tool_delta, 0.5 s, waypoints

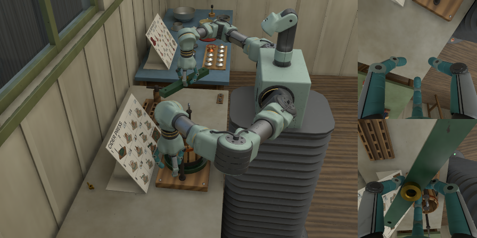R 18 889 1504, 0 100 0, 71 0 -71, 36, tips 0 -37 147, 17 12 144, -17 12 144. L -48 880 899, 0 100 0, 70 0 72, 53, tips 0 35 147, 30 -18 146, -30 -17 147. Base. Camera 1926, -1 60 80, 100 2 0

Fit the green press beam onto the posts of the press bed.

R353646494499500441485t500537483i493476490m507476490 L499499500500500500501t500500500i500500500m500500500 B500500500
